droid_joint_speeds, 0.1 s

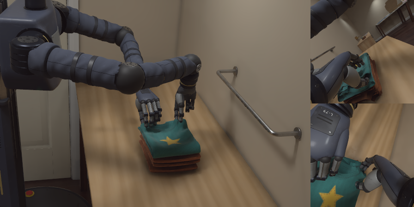R joints 88 22 -95 72 96 -77 -40, 582 -106 115, -1 -47 -88, 1 88 -47, 45, tips 15 17 124, 23 76 125, 6 77 125, -10 40 66, -21 39 59. L joints 68 26 -93 106 47 -20 23, 453 -132 104, 13 -45 -88, -24 85 -47, 45, tips 15 -17 124, 21 -76 125, 4 -77 125, -13 -77 121, -27 -79 109. Torso joints 664. Camera 378 -1441 864, 7 89 -46, 100 -4 7

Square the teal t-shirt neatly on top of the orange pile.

[-0.01, 0.06, 0.01, 0.02, -0.01, -0.01, -0.03, 0.53, 0.000, 0.000, 0.000, 0.000, 0.000, 0.000, 0.000, 0.000, 0.000, 0.000, 0.000, 0.000, 0.000, 0.000, 0.000, -0.01, -0.04, 0.01, -0.04, -0.01, 0.00, 0.00, 0.54, 0.000, 0.000, 0.000, 0.000, 0.000, 0.000, 0.000, 0.000, 0.000, 0.000, 0.000, 0.000, 0.000, 0.000, 0.000, 0.000]
